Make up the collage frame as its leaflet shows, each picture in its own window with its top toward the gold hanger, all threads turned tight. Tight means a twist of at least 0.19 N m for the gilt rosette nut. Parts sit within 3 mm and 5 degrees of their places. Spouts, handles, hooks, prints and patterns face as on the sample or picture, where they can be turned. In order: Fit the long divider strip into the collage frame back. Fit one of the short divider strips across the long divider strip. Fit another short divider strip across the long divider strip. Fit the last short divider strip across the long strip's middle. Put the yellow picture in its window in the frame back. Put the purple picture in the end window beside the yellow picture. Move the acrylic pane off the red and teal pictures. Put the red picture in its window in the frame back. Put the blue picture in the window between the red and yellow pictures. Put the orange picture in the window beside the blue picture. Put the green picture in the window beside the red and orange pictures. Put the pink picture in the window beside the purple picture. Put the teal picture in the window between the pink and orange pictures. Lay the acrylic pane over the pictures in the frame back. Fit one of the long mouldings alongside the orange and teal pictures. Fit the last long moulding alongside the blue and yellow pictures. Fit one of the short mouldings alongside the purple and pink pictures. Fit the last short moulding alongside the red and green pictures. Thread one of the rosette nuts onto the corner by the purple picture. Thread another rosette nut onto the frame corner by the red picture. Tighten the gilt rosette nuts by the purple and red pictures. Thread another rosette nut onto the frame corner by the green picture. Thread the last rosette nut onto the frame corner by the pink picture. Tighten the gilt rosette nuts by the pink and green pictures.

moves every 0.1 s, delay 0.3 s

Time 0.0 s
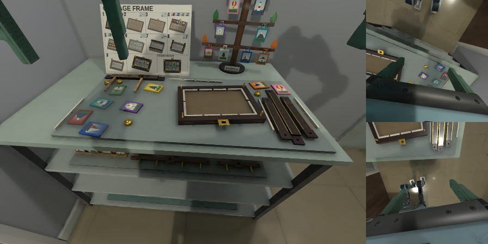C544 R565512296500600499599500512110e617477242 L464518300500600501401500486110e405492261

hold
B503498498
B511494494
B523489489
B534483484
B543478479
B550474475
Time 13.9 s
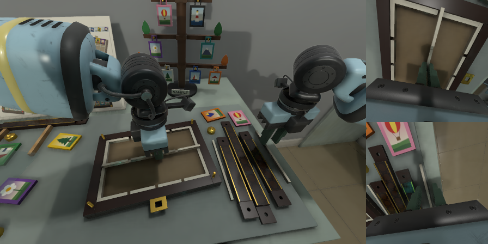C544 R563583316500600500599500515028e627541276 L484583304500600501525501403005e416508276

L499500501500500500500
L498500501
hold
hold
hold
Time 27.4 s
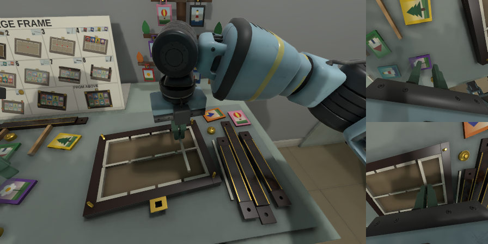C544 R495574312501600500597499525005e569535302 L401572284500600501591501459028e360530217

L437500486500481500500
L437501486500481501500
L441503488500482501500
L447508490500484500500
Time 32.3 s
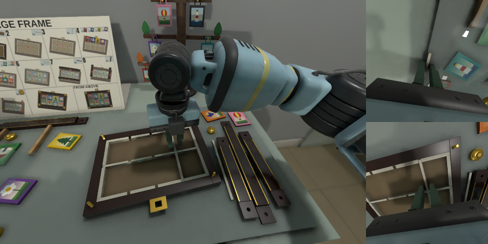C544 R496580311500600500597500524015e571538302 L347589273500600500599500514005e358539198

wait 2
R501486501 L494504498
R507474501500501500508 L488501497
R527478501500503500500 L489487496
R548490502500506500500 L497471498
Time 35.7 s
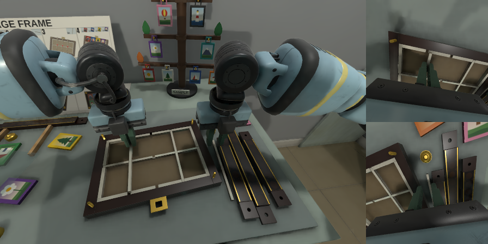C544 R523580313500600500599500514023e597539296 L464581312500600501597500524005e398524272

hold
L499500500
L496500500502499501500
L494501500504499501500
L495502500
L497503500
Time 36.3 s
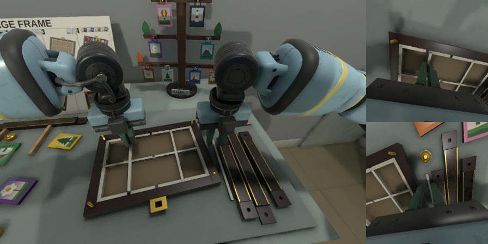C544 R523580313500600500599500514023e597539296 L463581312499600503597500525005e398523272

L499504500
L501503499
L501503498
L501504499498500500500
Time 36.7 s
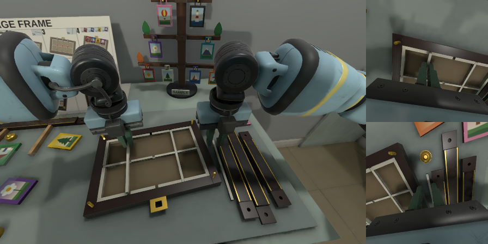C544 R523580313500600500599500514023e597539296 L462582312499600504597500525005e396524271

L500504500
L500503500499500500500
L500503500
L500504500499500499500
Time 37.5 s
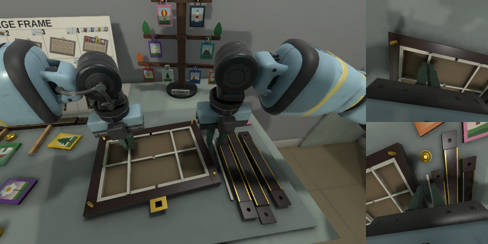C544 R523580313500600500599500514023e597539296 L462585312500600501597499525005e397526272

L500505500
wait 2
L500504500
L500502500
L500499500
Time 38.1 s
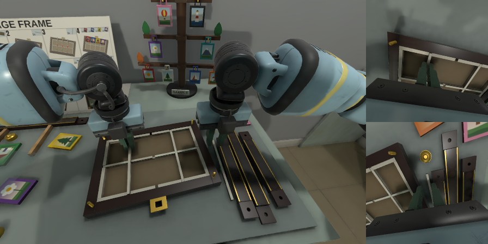C544 R523580313500600500599500514023e597539296 L462585312501600500597499525005e397526272

L501500500
L501501500
L501503500
L501504500
L500503500
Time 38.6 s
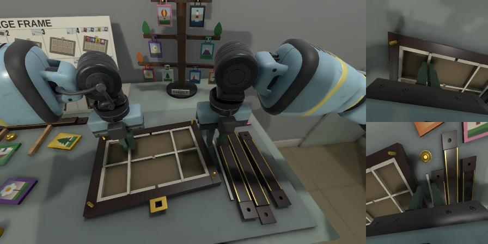C544 R523580313500600500599500514023e597539296 L462585312500600501597500525005e397526272

hold
hold
hold
hold
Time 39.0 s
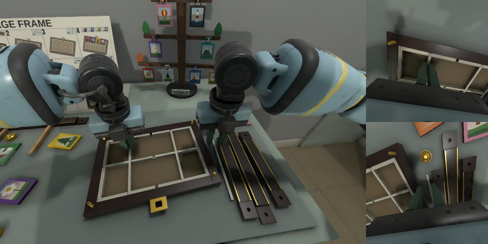C544 R523580313500600500599500514023e597539296 L462586312500600501597499525005e397526272

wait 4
R500508498500501500490 L501501500500500500510
R500515497 L501499500
R501512498 L500491500
L499482500
L499485500
hold
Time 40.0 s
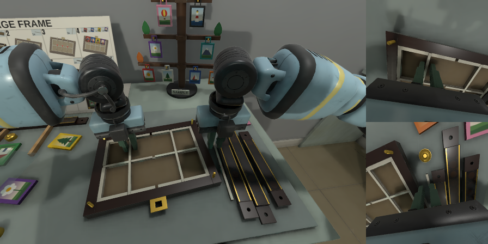C544 R523584312500600500599500513013e598542296 L462586312500600501597500525015e397526272

hold
L501500500
hold
R500502500
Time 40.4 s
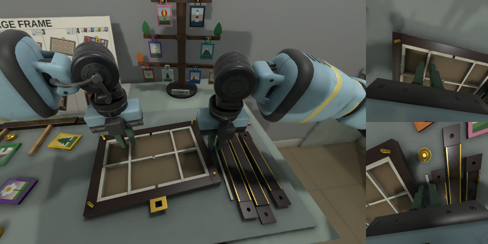C544 R524584312500600500599500513013e598542296 L462581312500600501597500525015e397524271

R500504500
R502504500
R504502500
R505501501
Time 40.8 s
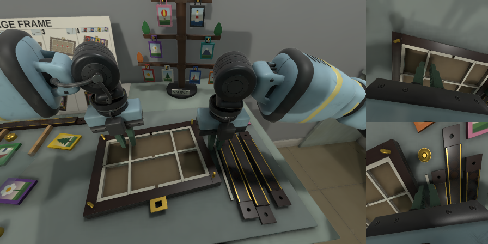C544 R524585312500600500599500513013e598542296 L462581312500600501597499525015e397524271

R504502501
R502503500
R500503500
R499502500
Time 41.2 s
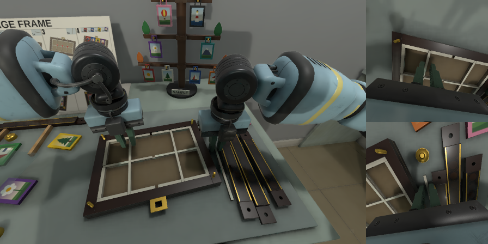C544 R525586312500600500599500513013e600543295 L462581312500600501597499525015e397524272

hold
hold
hold
R500503500
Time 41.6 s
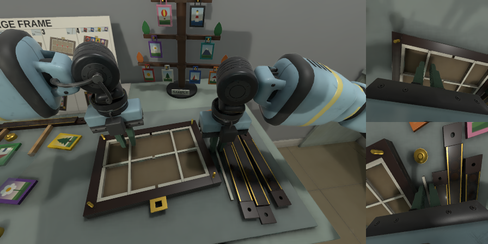C544 R525587312500600500599500513013e599543295 L462581312500600501597499525015e397524271

R500506500500501500487
R500505500
R500502500500500500500
hold
hold
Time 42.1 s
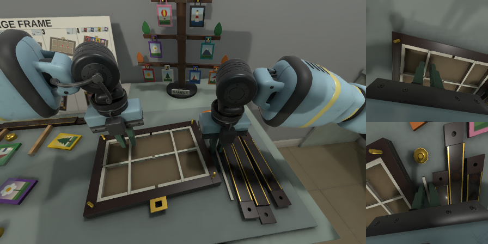C544 R525588312500600500599500512006e600544295 L462581312500600501597499525015e397524272

hold
R499485500 L499485500
R497469500e499493502 L496473501500504500540e499485496
R488461501500499501500e487478506 L484476502500517500540e491489493
R475465502500498500500 L471487504499531500540e483499488
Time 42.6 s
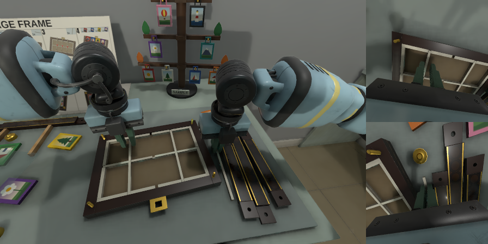C544 R525588312501600500599499512005e599543295 L462580312500600501597500525015e397523271

R456477505500497499500 L462495506499539500532
R442492506500495500500 L459499507500542500500
R434499506500495500500 L458501507500544500500
R433500506500495500500 L458500507500545500500
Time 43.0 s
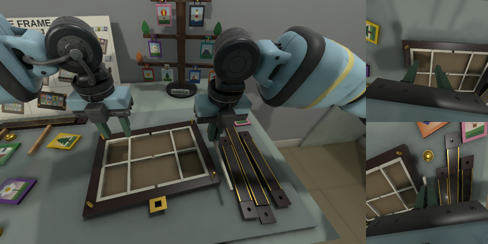C544 R515572313500600500599500515005e588535299 L452572313500600500599500486064e391521267

R435502506500495500500 L458500506500545500500e481505483
R442507506501495501500 L458500506500545500500e483504483
R463518504 L458499506500545500500e486505486
R485527502501499501500e489511499 L459500506500544500500e487506486
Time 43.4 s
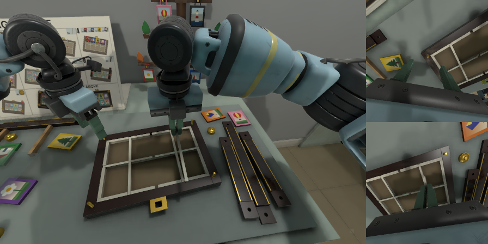C544 R490572315501600499598499522005e560533302 L436572315500600500576500434067e382525259

R498520501 L462502507501543500500e489505488
R500507500 L465506506501539500500
R500501500 L477517503500525500500
L490525501500511500500
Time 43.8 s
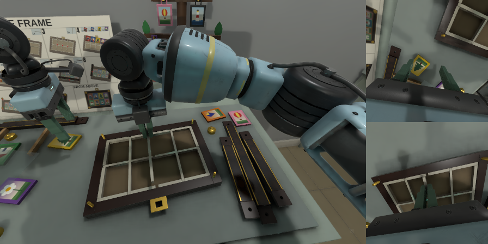C544 R476580316500600500597500525005e551536301 L415572318500600500511500401067e376527253

L499518501
L500506500
hold
hold
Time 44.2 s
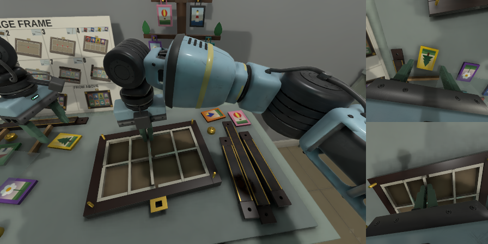C544 R476580316500600500597500525005e551536301 L409579319500600500488500401067e374531251

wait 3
R501500500501500500500
R503500501502500501500
R505500501503501501500
R504501501
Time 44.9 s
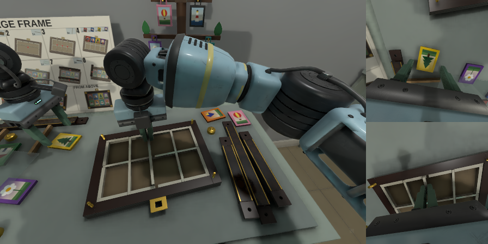C544 R477580316500600501597500525005e551536301 L409579319500600500488500401067e374531251

R502503500501500500500
R500504499
R501503499
R501503499499500500500
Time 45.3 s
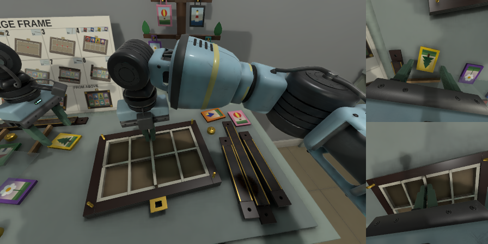C544 R478581317499600503597500524005e554537301 L409579319500600500488500401067e374531251

R500504499498500499500
R500504499498500499500
R500504500
R501503500
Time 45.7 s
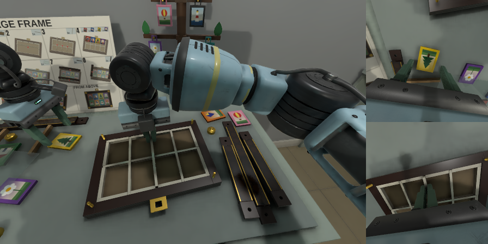C544 R478582316499600502597500524005e554538301 L409579319500600500488500401067e374531251

R501504500499500500500
R500505500
R500505501
R500504501
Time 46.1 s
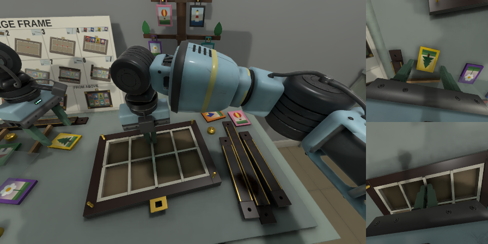C544 R478583316499600501597500524005e554539301 L409579319500600500488500401067e374531251

hold
hold
R500501500500500500510 L501508500
R500499500 L501516499
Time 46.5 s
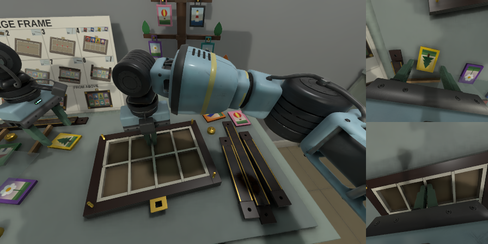C544 R478585316500600500597500524005e553539301 L409579319500600500488500401067e374531251

R501491500 L500520499
R501482501 L500517500
R500485500 L500511500
hold
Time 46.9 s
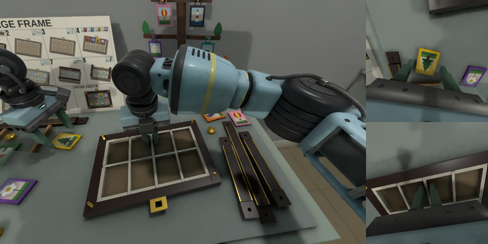C544 R478584316500600500597500524015e553539301 L409585318500600500488500401067e374533251

L500500500
L500499500500500500484
hold
L500500500
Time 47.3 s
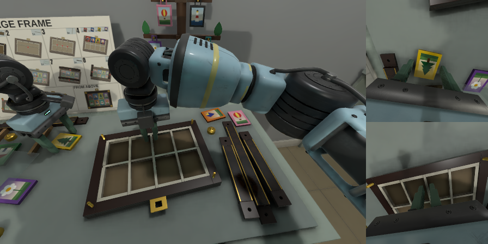C544 R478580316500600500597500524015e553537301 L409588318500600500488500401067e373535251

hold
hold
L500500500500500500496
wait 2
R500485500 L500486500
R503472501 L502472500
R519471504e516483501 L508463497500494500500e503482502
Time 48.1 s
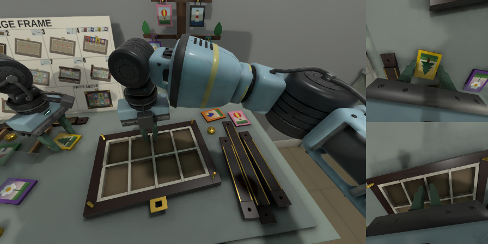C544 R478580316500600500597500524015e553537301 L409588318500600500488500401054e373535251

R537481508e535489502 L517466493500486501500
R551489512e545496502 L530477487500475501500
R557494513e549501500 L541490483499466500500
R558497513e551494496 L545499481499461500500e508491510
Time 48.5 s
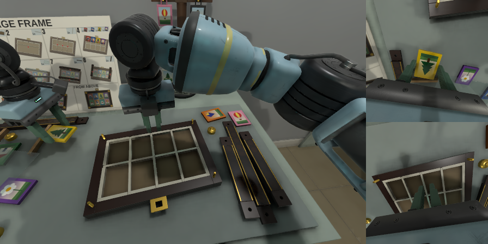C544 R486569318500600501597500524015e560531302 L413574317500600500498500400054e375528251

R557497512e549489492 L546499480500460500500e511489510
R556496512e547494489 L546500479500460500500e513490512
R556496512500500499500e543500488 L546500480500460500500e516492516
R556497512e540502486 L546501481500460500500e519491516
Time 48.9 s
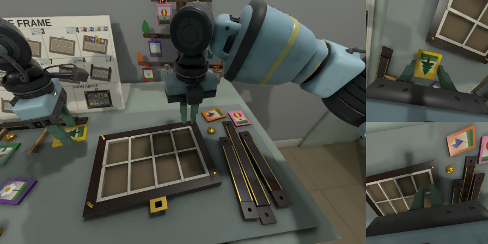C544 R511567324499600500597501524015e583529300 L432571309499600500550501414054e378524255

R556497512e539502484 L546501480500459500500e520489516
R557496512e537502482 L547500480500458500500e525486517
R558496512e535502481 L548500480500458500500
R550497511e528502483 L545502481500460500500
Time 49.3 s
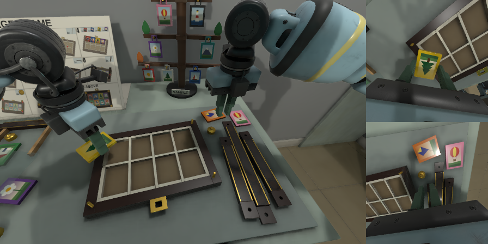C544 R535566329500600500597500524015e601530294 L452572301499600501590501457054e386519262

R539498509500500499500e521501486 L542507482500463500500
R523499505 L529516488500474499500
R509500502 L511526495500489499500
L501522499
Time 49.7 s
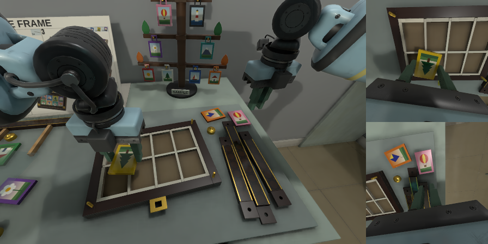C544 R556564334499600500597501525015e614530287 L472573293499600500599501515054e400513270

R499500500
L500501500
hold
hold
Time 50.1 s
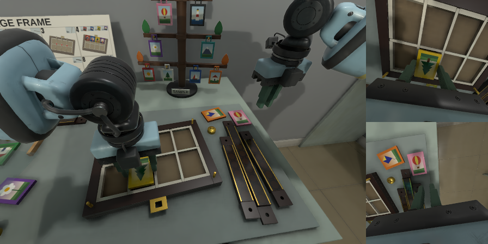C544 R559564334500600500597500525015e615530286 L475580292500600500597500525054e402517272

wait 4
L500501501500499500500
L500502501
L500504500
L500505500
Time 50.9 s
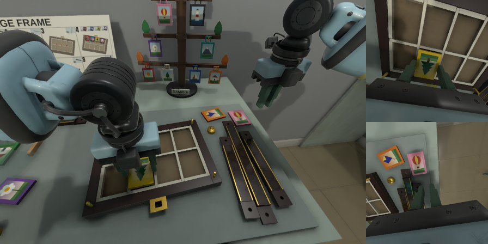C544 R559564334500600500597500525015e615530286 L475580292500600500597500525054e402517272

L500505500
L500505500
L500499500
hold
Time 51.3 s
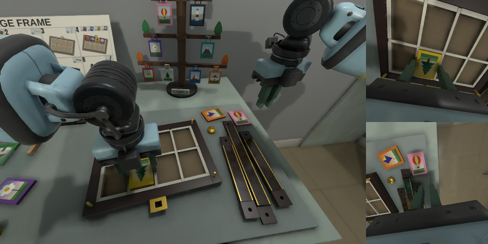C544 R559564334500600500597500525015e615530286 L475582292500600500597500525054e402518273

hold
hold
hold
hold
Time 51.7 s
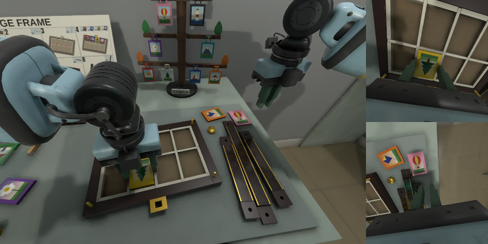C544 R559564334500600500597500525015e615530286 L475582292500600500597500525054e402518273

hold
L501501499
hold
L501500501
L500500501
L499500501
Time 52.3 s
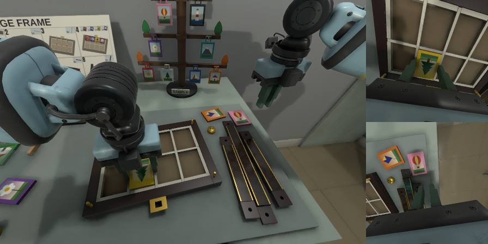C544 R559564334500600500597500525015e615530286 L476582292500600500597500525054e402518273

L498500500
L498500499
L500501498
hold
